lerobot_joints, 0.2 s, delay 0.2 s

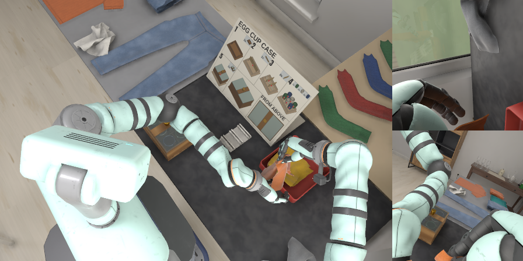R joints 76 48 -57 78 155 -96 -10, 467 -90 357, -37 11 -92, 3 99 10, 0, tips 9 35 105, 17 40 105, 3 43 107. L joints 59 16 -76 90 22 -51 11, 478 -131 159, 76 -2 -65, 3 100 0, 38, tips 13 -14 105, 18 -65 105, 4 -65 105. Torso joints 321. Base. Camera 87 -229 1228, 24 36 -90, 82 -57 0
{"right_j1.pos": 75.8, "right_j2.pos": 48.1, "right_j3.pos": -56.7, "right_j4.pos": 78.4, "right_j5.pos": 155.4, "right_j6.pos": -95.8, "right_j7.pos": -9.9, "right_grip.pos": 0, "right_thumb_x.pos": 9.1, "right_thumb_y.pos": 34.6, "right_thumb_z.pos": 105.2, "right_index_x.pos": 16.6, "right_index_y.pos": 39.8, "right_index_z.pos": 104.7, "right_middle_x.pos": 3.2, "right_middle_y.pos": 42.6, "right_middle_z.pos": 106.8, "left_j1.pos": 59.3, "left_j2.pos": 16.2, "left_j3.pos": -75.8, "left_j4.pos": 89.9, "left_j5.pos": 22.1, "left_j6.pos": -51.2, "left_j7.pos": 11.4, "left_grip.pos": 47, "left_thumb_x.pos": 12.5, "left_thumb_y.pos": -14.2, "left_thumb_z.pos": 104.5, "left_index_x.pos": 17.9, "left_index_y.pos": -64.6, "left_index_z.pos": 105.2, "left_middle_x.pos": 3.6, "left_middle_y.pos": -64.7, "left_middle_z.pos": 105.3, "t1.pos": 320.8, "forward.pos": 0.0, "left.pos": 0.0, "turn_left.pos": 0.0}

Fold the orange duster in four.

{"right_j1.pos": 75.8, "right_j2.pos": 48.1, "right_j3.pos": -56.7, "right_j4.pos": 78.4, "right_j5.pos": 155.4, "right_j6.pos": -95.8, "right_j7.pos": -9.9, "right_grip.pos": 0, "right_thumb_x.pos": 15.0, "right_thumb_y.pos": 56.5, "right_thumb_z.pos": 96.8, "right_index_x.pos": 16.3, "right_index_y.pos": 27.4, "right_index_z.pos": 99.3, "right_middle_x.pos": 4.0, "right_middle_y.pos": 33.8, "right_middle_z.pos": 102.0, "left_j1.pos": 59.3, "left_j2.pos": 16.2, "left_j3.pos": -75.8, "left_j4.pos": 89.9, "left_j5.pos": 22.1, "left_j6.pos": -51.2, "left_j7.pos": 11.4, "left_grip.pos": 47, "left_thumb_x.pos": 12.6, "left_thumb_y.pos": -14.0, "left_thumb_z.pos": 104.5, "left_index_x.pos": 17.9, "left_index_y.pos": -64.8, "left_index_z.pos": 105.2, "left_middle_x.pos": 3.6, "left_middle_y.pos": -64.8, "left_middle_z.pos": 105.3, "t1.pos": 320.8, "forward.pos": 0.0, "left.pos": 0.2, "turn_left.pos": 0.0}
